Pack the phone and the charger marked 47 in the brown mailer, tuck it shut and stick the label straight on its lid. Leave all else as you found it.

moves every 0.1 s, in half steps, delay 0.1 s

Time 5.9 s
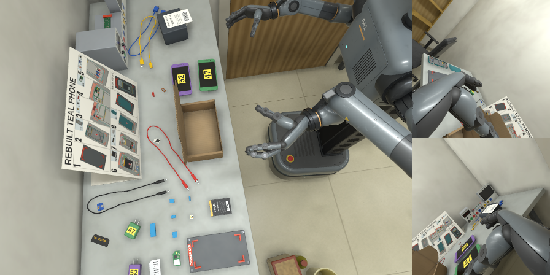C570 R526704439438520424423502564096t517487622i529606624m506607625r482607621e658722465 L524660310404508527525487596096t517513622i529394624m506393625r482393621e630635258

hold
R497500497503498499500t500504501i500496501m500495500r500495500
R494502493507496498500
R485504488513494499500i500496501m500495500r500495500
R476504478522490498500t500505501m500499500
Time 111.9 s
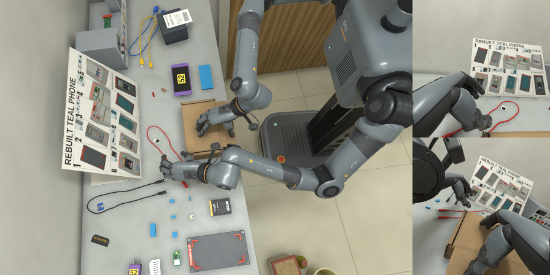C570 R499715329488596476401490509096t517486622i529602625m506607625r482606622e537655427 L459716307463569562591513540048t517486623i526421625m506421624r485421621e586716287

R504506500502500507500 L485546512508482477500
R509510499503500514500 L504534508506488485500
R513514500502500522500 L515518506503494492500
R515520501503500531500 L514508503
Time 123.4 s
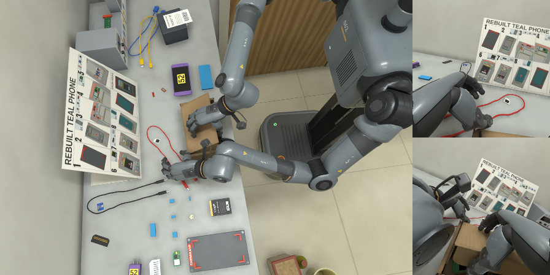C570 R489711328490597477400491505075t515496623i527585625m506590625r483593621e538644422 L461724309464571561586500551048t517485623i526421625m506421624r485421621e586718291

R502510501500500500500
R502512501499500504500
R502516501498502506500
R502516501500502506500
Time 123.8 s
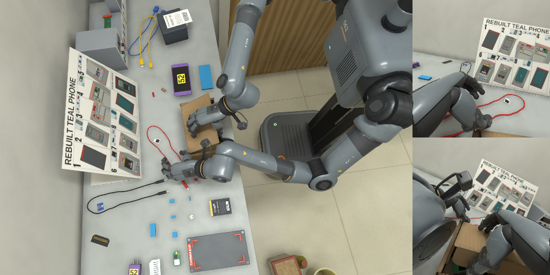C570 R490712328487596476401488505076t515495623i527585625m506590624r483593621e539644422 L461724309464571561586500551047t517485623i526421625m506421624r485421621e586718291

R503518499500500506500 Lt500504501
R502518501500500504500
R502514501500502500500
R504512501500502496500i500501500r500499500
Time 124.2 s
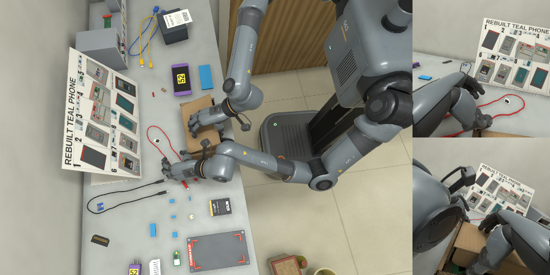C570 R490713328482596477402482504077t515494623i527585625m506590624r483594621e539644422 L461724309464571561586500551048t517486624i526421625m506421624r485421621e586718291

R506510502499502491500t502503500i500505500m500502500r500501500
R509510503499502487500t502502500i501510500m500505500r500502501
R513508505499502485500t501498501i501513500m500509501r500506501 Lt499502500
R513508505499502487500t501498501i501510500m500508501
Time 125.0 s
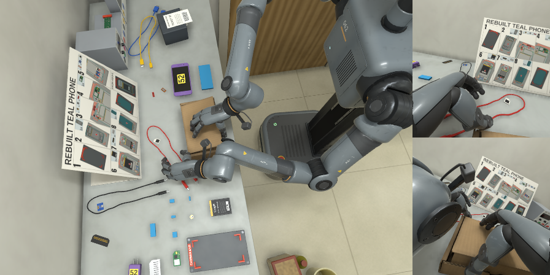C570 R493714329490597476401491505093t517492624i528600625m506602625r482604620e538644424 L461724309464571561586500551050t517487624i526421625m506421624r485421621e586718291

Rr500496501 Lt499499500
Rm500499500r500495501
R504504501500500496500t500496499i500504499m500503500r500499501
R506506502500500494500 Lt501499500
R508508503498500493500t500497499m500503500
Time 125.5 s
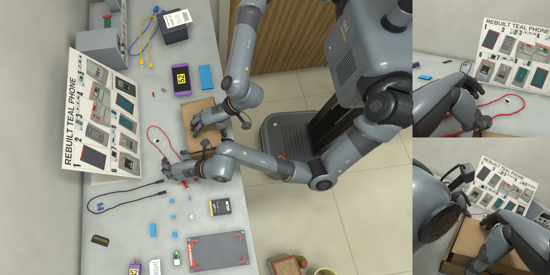C570 R494714329492597476400492505096t517491623i529603624m506603625r482605621e538644424 L461724309464571561586500551049t516486623i526421625m506421624r485421621e586718291

R509510503499500491500
R509512503499502491500
R510514502498502493500r500496502
R510516502r500495502
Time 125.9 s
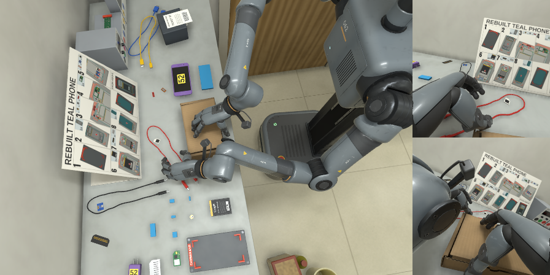C570 R495715329495597476400496505096t517489622i529604624m506606625r482607620e538645425 L461724309464571561586500551048t517486623i526421625m506421624r485421621e586718291

R510514502
Rm500498500r501493502
R504510500500500496500r501492502
Rm500498500
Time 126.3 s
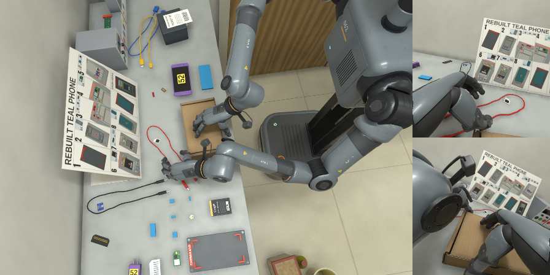C570 R496716330495597476400496505096t517489622i529604624m506605624r482608621e538645425 L461724309464571561586500551048t517486623i526421625m506421624r485421621e586718291

Rr501491502
hold
Rr501490502
Rm500499501
R504506500r501490502 L499496497
R504496500r501490502 L495490492
R505482504498502495500 L493474485
R501466513493506495500 L495454475
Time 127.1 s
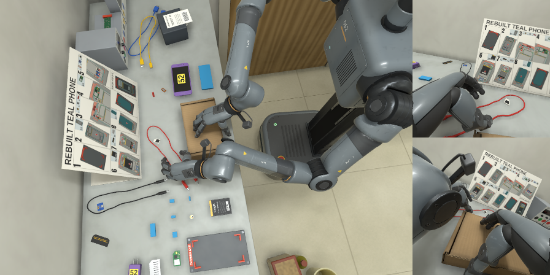C570 R497715330496597476400497505096t517489622i529604624m506604625r483599622e538645425 L460723308464571561586500551048t517486623i526421625m506421624r485421621e585717290

R498458527489512496500t500507502i499493501m500496500r500498499 L502440471496500500500
R498462546482518496500t500513501i499487500m500491499r500495498 L518438475490500503500e501480468
R497468561479522494500t500513501i499487500m500489499r501492499 L535446485483502505500t500502500i500498500m500498500r500498500
R496476569477524494500i499490500m500489500r501489499 L552462498475502505500
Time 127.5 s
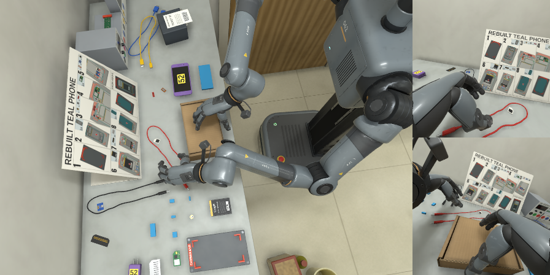C570 R496707337496594467401501516081t517498625i528594625m506598625r483593621e538641437 L462710302463573557586504551048t517486623i526421625m506421624r485421621e585713284

R496482569475524493500t500508499i499489500m500488500r501488500 L561472508467504507500
R496484569475524493500t500510500i499488500m500488500r501488500 L564478511465504508500
R495486571475526493500t500511500i499489500m500488500r501488500 L566480512465504508500
R497490571475526493500t500511500i499488500m500488500r501488500 L568482512465504508500
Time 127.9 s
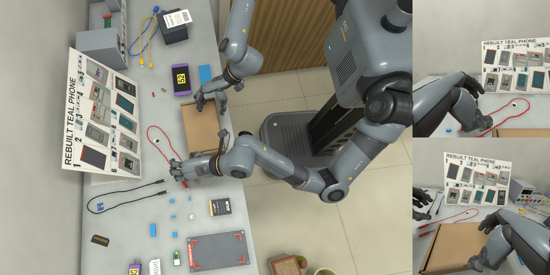C570 R495702352493587451406511533055t517510624i527580625m506583624r485579621e542642454 L475704302460583539586520546052t517487623i527419625m506419624r484419621e595715279

R497492571475526493500t500510500i499488500m500488500r501489500 L566482512466506506500
R497494571477526494500t500509500i499495500m500488500r500495500 L563482513467506507500
R497496571477526494500t500510500i499495500m500495500r500496500 L556486510470504506500
R498498570475526493500t500502500i500499500 L542490507479502505500
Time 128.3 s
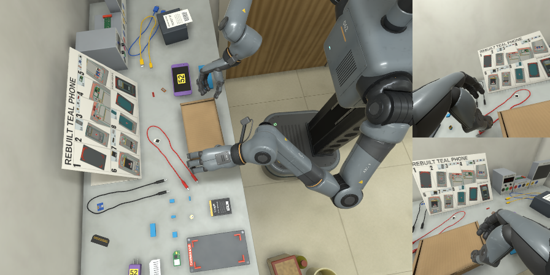C570 R494700367486577437415523547030t517522624i525568625m506568625r486567621e548643470 L489700304456588518586536536052t517488623i527419625m506419624r484419621e605715275

R498500570475526493500t500506499i499493499m500498500 L526494505486502503500
R500502570475526493500t500501500i500498500m500498500 L512498502
R499504572475526493500t500505499i500497499
R497506571477526494500t501515496i499493498m500496498
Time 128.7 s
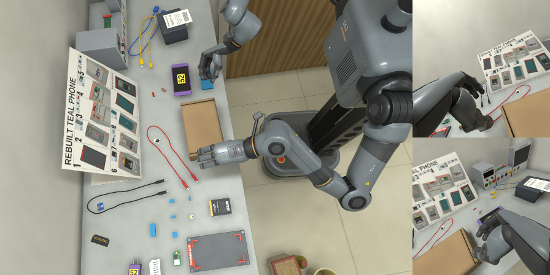C570 R493700382476564427427538557022t517526624i525564625m506566625r486565621e558645483 L494699305454588511586541531052t517488623i527419625m506419624r484419621e607714274

R498508570477524494500t500501500i500501500m500499500
R500508568475524493500t500505499i500498500m500498500
R500510568475526493500t499494502i500505501m500501501
R500510570475526493500e551492529
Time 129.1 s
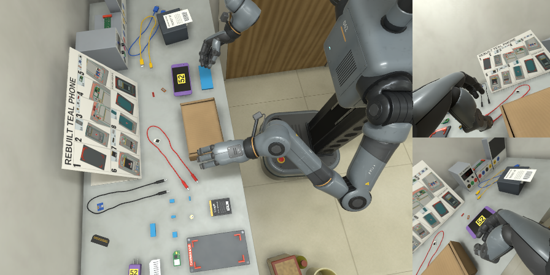C570 R492701397465552422441553561013t517533622i525561624m506564624r486565621e570646493 L494699305454588511586541531052t517488623i527419625m506419624r484419621e607714274

R500512570474526495500
R498512568476526495500m500501500
R500514568477526494500
R501514566475526493500
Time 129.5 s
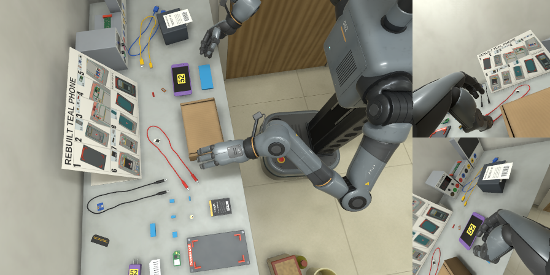C570 R491703412451539422456566561019t516529624i525565624m506565624r486565621e581644499 L494699305454588511586541531052t517488623i527419625m506419624r484419621e607714274

R499514566475526493500
R499514566475526493500
R499516566477526494500
R500516564477526494500
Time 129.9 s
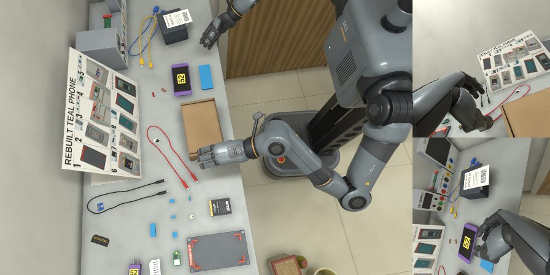C570 R490706427438527427472580554020t516529624i525565624m506565624r486565621e590643502 L494699305454588511586541531052t517488623i527419625m506419624r484419621e607714274

R498514563475526493500
R499514561474526495500
R499514561474526495500
R499514561475526493500
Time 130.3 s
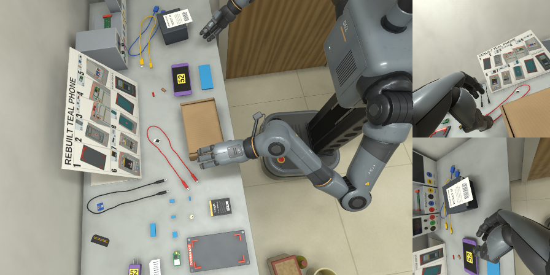C570 R490709441425517436485590541020t516529624i525565624m506565624r486565621e596642503 L494699305454588511586541531052t517488623i527419625m506419624r484419621e607714274

R497514559477526494500
R497514559477526494500
R498512557475526493500
R498512557474526495500
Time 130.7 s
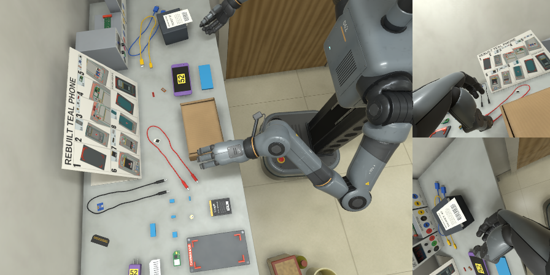C570 R488712454414511449497597526020t516529624i525565624m506565624r486565621e600641504 L494699305454588511586541531052t517488623i527419625m506419624r484419621e607714274

R497510554476524495500
R496508550477524494500
R497506542481520495500
R497504531486514497500
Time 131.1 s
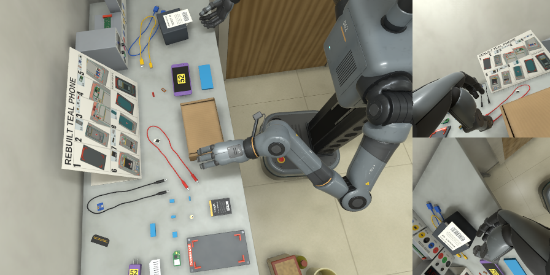C570 R487713466407508464505600508020t516529624i525565624m506565624r486565621e602641504 L494699305454588511586541531052t517488623i527419625m506419624r484419621e607714274

R498502518492510499500
R499502508
hold
hold
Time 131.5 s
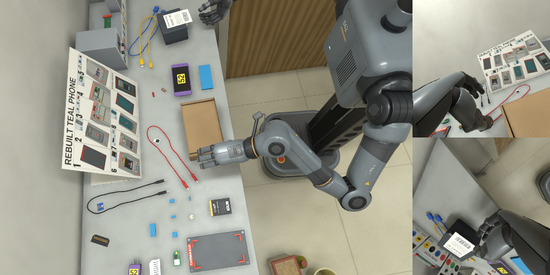C570 R487714470405507470506600502020t516529624i525565624m506565624r486565621e603641504 L494699305454588511586541531052t517488623i527419625m506419624r484419621e607714274

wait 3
L502500501
hold
L503498499
hold
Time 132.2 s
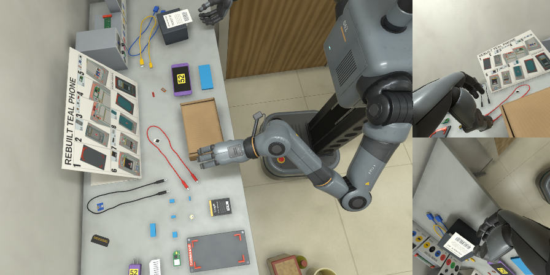C570 R487714470405507469506600502020t516529624i525565624m506565624r486565621e603641504 L494699305454588511586541531052t517488623i527419625m506419624r484419621e608714274

L500500500
hold
R494502498
R486506497
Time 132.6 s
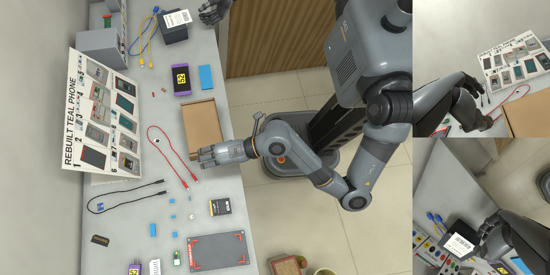C570 R486714470405507469506600502020t516529624i525565624m506565624r486565621e602642504 L494699305454588511586541531052t517488623i527419625m506419624r484419621e607714274

R476510495
R467514492
R464514489
R466510489t500503500i500499500m500498500r500498500
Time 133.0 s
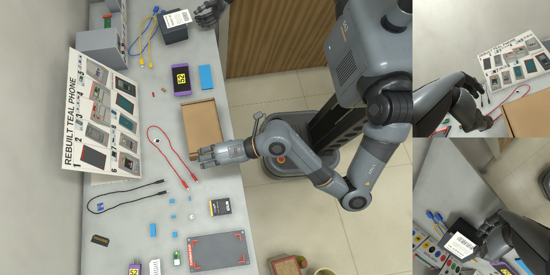C570 R480717468405507469506600502020t516529624i525565624m506565624r486565621e596646504 L494699305454588511586541531052t517488623i527419625m506419624r484419621e607714274

R471502491t500505500i500496500m500495500r500495500
R477500494t500505500
R484500496t500505500i500496500m500495500r500495500
R490500498t500505500i500496500m500495500r500495500
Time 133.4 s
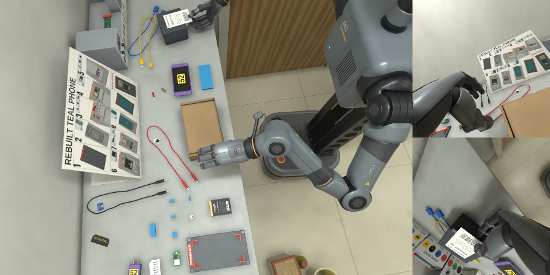C570 R475717466405507469506600502010t516534624i525561624m506560625r486560621e591648503 L494699305454588511586541531052t517488623i527419625m506419624r484419621e608714274

Rt500504500i500496500m500495500r500495500e494496498
Rt500505500i500496500m500495500r500495500
Rt500505500i500495500m500495500r500495500
Ri500495500m500496500
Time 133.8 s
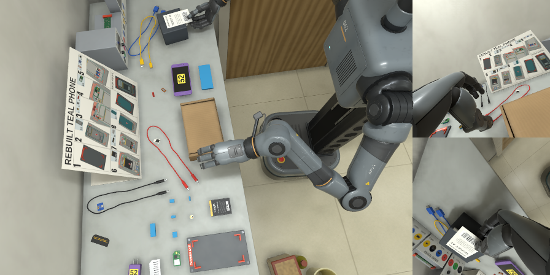C570 R474717466405507469506600502000t516539624i524556625m506554625r487554621e590647503 L494699305454588511586541531052t517488623i527419625m506419624r484419621e608714274

Rt500500499i500495500
Rt501505498i500499499m500499499r500496500
Rt501510496i500498498m500498498
hold
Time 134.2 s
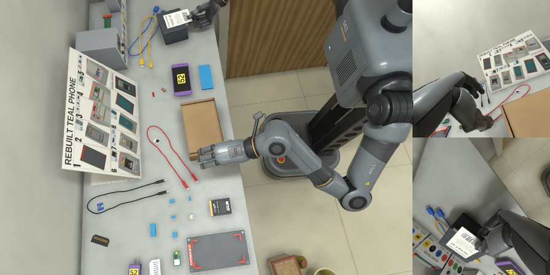C570 R474717466405507469506600502000t516539624i524554624m506553625r487550621e590647503 L494699305454588511586541531052t517488623i527419625m506419624r484419621e608714274

Rt501509497
R502498501t501508498
R504492501i500497499
R508482503
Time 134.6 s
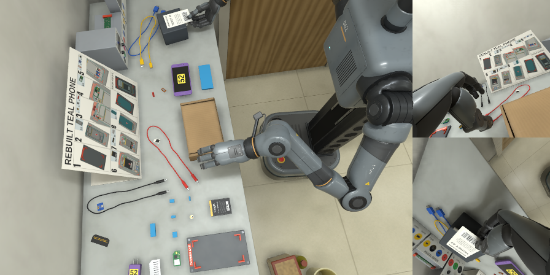C570 R474716466405507469506600502000t516541623i524555624m506553625r487549621e591647503 L494699305454588511586541531052t517488623i527419625m506419624r484419621e608714274

R512470502t501507498
R518458502
R521450501500498500500t501505498
R518454485501492498500t501504499i500497499
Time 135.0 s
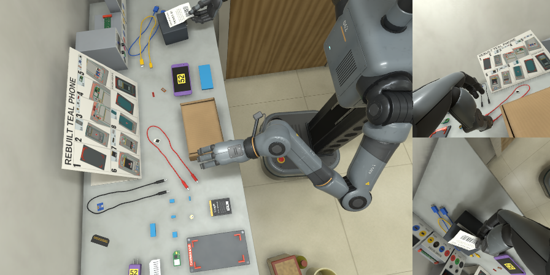C570 R477708467405507469507600502000t517541623i524555624m506553624r487549621e596643503 L494699305454588511586541531052t517488623i527419625m506419624r484419621e608714274

R515464465503486499500
R510478440503478499500
R505488419505470498500
R501494406506466496500
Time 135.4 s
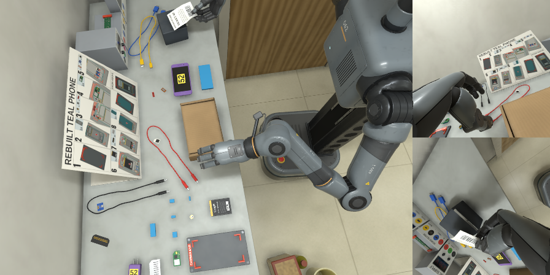C570 R480703455411510455508600506000t517541624i524555624m506553624r487549621e596642503 L494699305454588511586541531052t517488623i527419625m506419624r484419621e607714274

R500496402506464496500
R501498400506464496500
R501498400506464496500e449510488
R500498402506464496500
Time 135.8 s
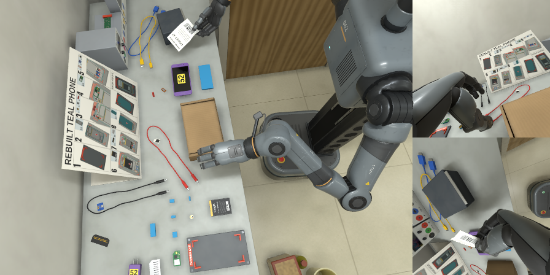C570 R481703432427515433508599513000t517541624i524555624m506553624r487549621e587645501 L494699305454588511586541531052t517488623i527419625m506419624r484419621e608714274

R500496402508466496500
R500498402508466496500
R500496402506464496500
R501496400506464496500
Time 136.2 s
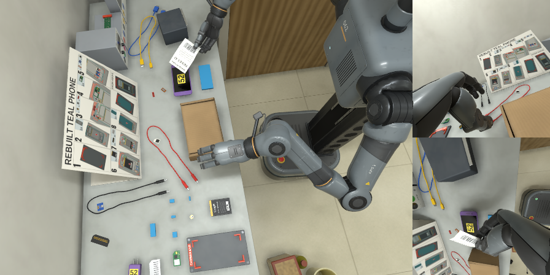C570 R482702410448521417506598520000t517541624i524555624m506553624r487549621e573649496 L494699305454588511586541531052t517488623i527419625m506419624r484419621e608714274

R501498400506466496500
R499496399505466498500e431512449
R499496399506464496500e432512443
R499496399506464496500e433510435
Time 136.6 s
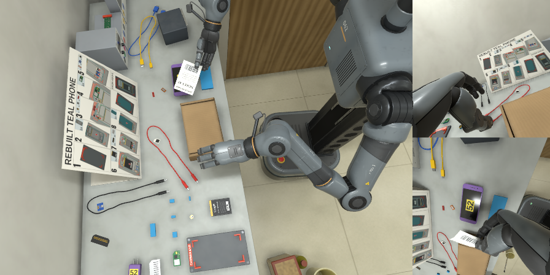C570 R483702387472526407503597526000t517541624i524555624m506553624r487549621e559652485 L494699305454588511586541531052t517488623i527419625m506419624r484419621e607714274

R499498399506466496500e436512430
R499498399507466498500t500505498e441512423
R500496397507466498500 Le500496494
R500496402506468496500
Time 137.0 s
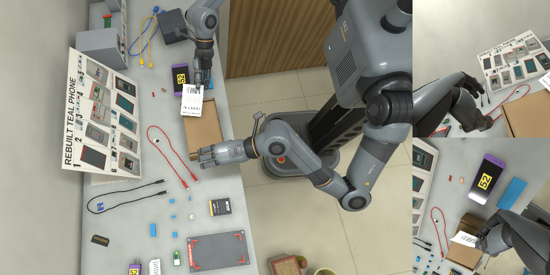C570 R484702365498531405498595531000t516541623i524555624m506553624r487549621e545654468 L494699305454588511586540532052t517488623i527419625m506419624r484419621e607714274

R499496410506470496500
R500500432505476498500
R500498455503484499500t501506498i500496499
R499498478t501507498
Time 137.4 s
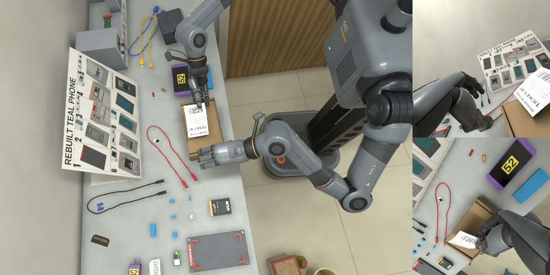C570 R484701349517534408495594534000t516541623i524555624m506553624r487549621e539656451 L494699304454588511586541532052t517488623i527419625m506419624r484419621e608714273

R500498494t500504499i500497499
hold
Ri500498499
hold
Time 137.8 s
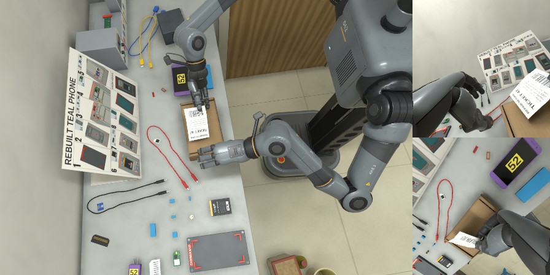C570 R485701349517534407494594534000t516541624i524554624m506553624r487549621e539656450 L494699305454588511586541531052t517488623i527419625m506419624r484419621e608714273

hold
R504502501500502496500 Lt500494500i500505500m500505500r500505500
R508504503501504492500
R514506503501506485500 Li500505500m500505500r500505500
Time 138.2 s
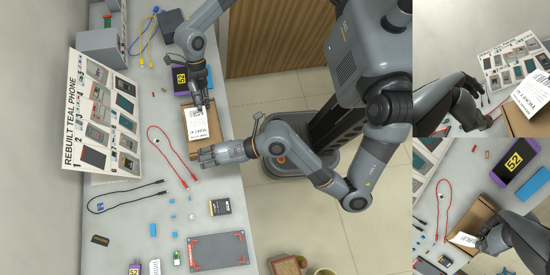C570 R485702349516534407498594534000t516541623i524555624m506553624r487549621e539656450 L494699305454588511586541531044t517484623i526423625m506423624r485423621e608714273

R516510502503508480500 Lt500496500i500504500m500504500r500504500
R515516501504508482500 Lm500501500
R511520500506506489500 Lt501487498i499508498m500503499
R506524500510502495500 L499502502t500501500i500501500m500500501
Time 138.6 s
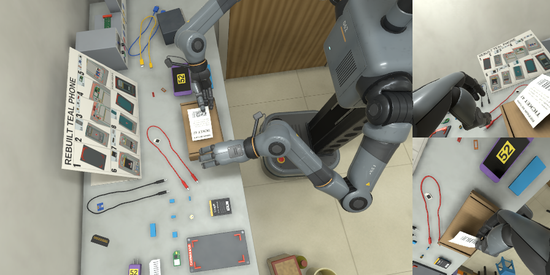C570 R488705349515535408511592537000t516541623i524555624m506553624r487549621e538657449 L494699305454588511586541531034t517478623i526428624m506426624r485426621e608714273

R502524501515500499500 L497504508501502498500t500493499i500505499m500503500
R500522500522500504500 L494512517501504492500t499505501i500497501m500500501
R500520500526500505500 L490520528502506488500t500503501
R500518500528500504500 L484528543504510484500m500499500
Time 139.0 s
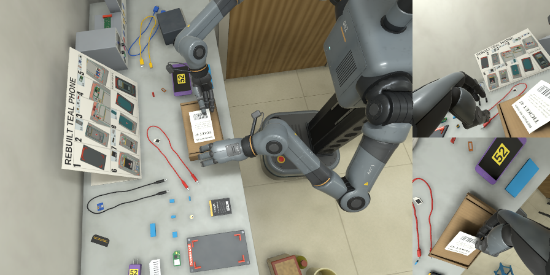C570 R488710350515549414509586550000t516541623i524555624m506553624r487549621e537655444 L493702308459590513589536529033t517478623i526428625m506427625r485427621e604713274

R500514500530500505500 L481534553504512482500
R500510500528500504500 L480536554505514481500
R499508502526500505500 L480538554505512481500
R499506502521500506500 L482536549506510483500
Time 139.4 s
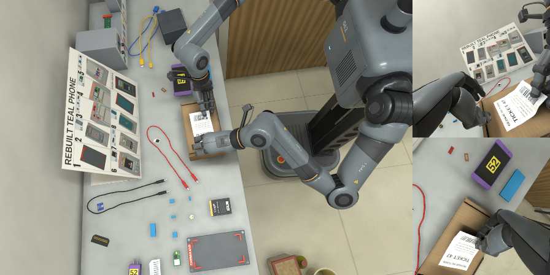C570 R488714350513566426506574567000t516541623i524555624m506553624r487549621e537650436 L489710320474595520595522522035t517479624i526427625m506427625r485427621e595713277

R500504500516500504500 L486534544505510487500
R500502500508500501500 L490530533503508491500
L495526519
R502500501 L498520510
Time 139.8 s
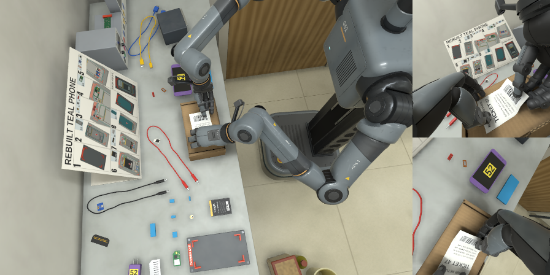C570 R488715350512571431505569572000t516540624i524555624m506553624r487549621e537649432 L487716327482596523597514517035t517479624i526427625m506427625r485427621e591714280

R502500501 L500518504
Rt501506498i500497499m500499500 L499520502
Ri500496499m500498499 Lt500502500
Rt501507498
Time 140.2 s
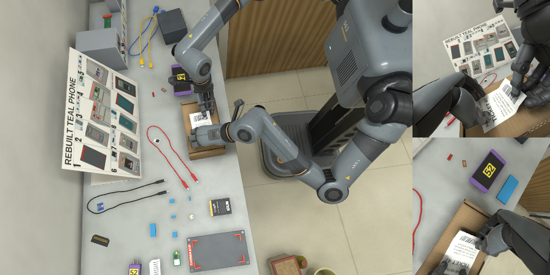C570 R488714350511571431505569572000t517541623i524554624m506553625r487549621e537649432 L487717327482596524597514517034t517478623i526427625m506427625r485427621e591714280

Lt501503501
Lt501503501
hold
Lt501504501
hold
L497518503
L497512503t501505501
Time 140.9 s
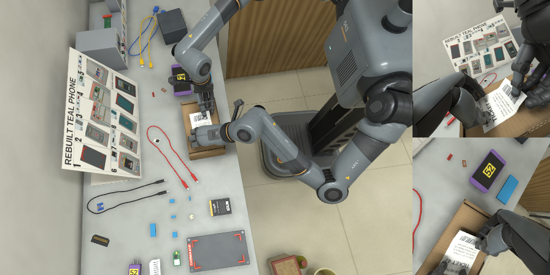C570 R488714350511571431505569572000t517541624i524554624m506553624r487549621e537649432 L487717327482596523598514517034t517478623i526427625m506427625r485427621e591714280

L499506504
Rt500506498i500497499 L498496512
Rt500505499i500498499 L497488520t501504501
L495488530t500501501
